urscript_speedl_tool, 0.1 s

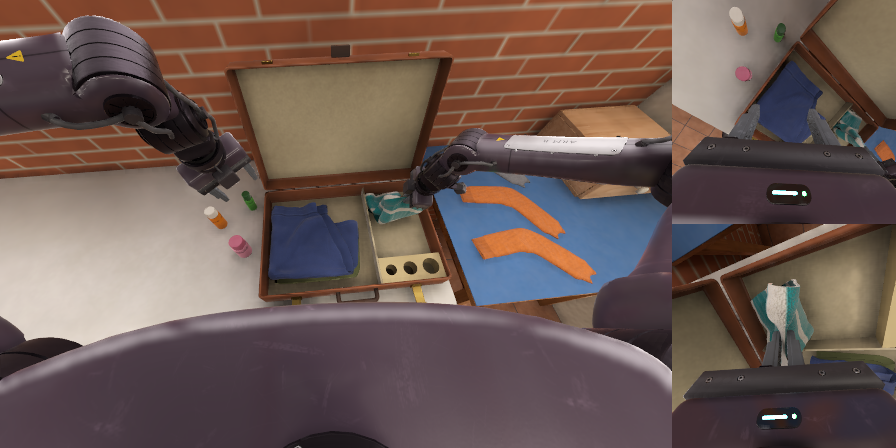R 233 597 426, -8 95 31, -9 30 -95, 8. L -221 400 321, 0 96 27, 75 -17 64, 69. Base. Camera 757, 0 88 48, 100 0 0

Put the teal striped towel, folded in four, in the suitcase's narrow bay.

speedl(in_tool([0.026, 0.093, 0.042, 0.05, 0.05, -0.21]), a=5) # right
rq_move(245) # right
speedl(in_tool([-0.002, 0.002, -0.001, 0.00, 0.00, 0.00]), a=5) # left
rq_move(95) # left
set_base([0.000, 0.000, 0.00])
